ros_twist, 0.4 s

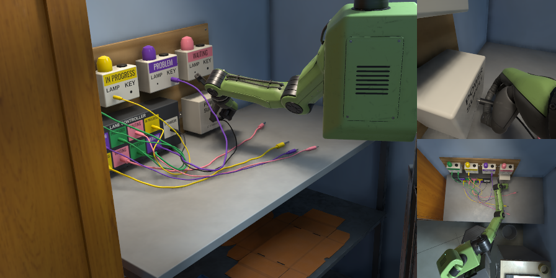R 513 -640 872, 43 -17 -89, -50 -86 -8, 0, tips 16 36 106, 19 55 108, 6 45 63, -10 43 56. Base. Camera 99 1000 1455, 25 -90 -36, -97 -24 -6

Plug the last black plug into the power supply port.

twist: {linear: {x: 0.011, y: -0.006, z: -0.001}, angular: {x: 0.07, y: -0.01, z: -0.07}}
gripper: {position: 0.000}
thumb: {thumb_x: 0.000, thumb_y: 0.000, thumb_z: 0.000}
index: {index_x: 0.000, index_y: 0.000, index_z: 0.000}
middle: {middle_x: 0.000, middle_y: 0.000, middle_z: 0.000}
ring: {ring_x: 0.000, ring_y: 0.000, ring_z: 0.000}
cmd_vel: {linear: {x: 0.000, y: 0.000}, angular: {z: 0.000}}
